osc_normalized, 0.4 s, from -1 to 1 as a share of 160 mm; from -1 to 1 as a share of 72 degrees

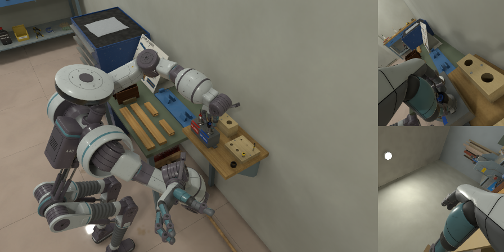R 109 -777 450, 2 -99 16, -97 2 23, 119, tips 21 -14 152, 30 130 154, 6 130 154. L 659 -269 136, 0 0 -100, -21 -98 0, 28, tips 21 -34 153, 34 -81 155, 9 -85 154. Camera -142 -1095 1217, 45 57 -69, 78 -63 -1

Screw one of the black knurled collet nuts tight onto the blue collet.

[0.001, 0.000, 0.000, 0.000, 0.000, 0.000, -1.00, 0.000, 0.000, 0.000, 0.000, 0.000, 0.000, 0.000, 0.000, 0.000, 0.003, 0.000, 0.001, -0.001, -0.002, -0.597, 0.85, 0.003, -0.077, -0.022, -0.009, 0.052, -0.017, 0.000, 0.037, -0.017]
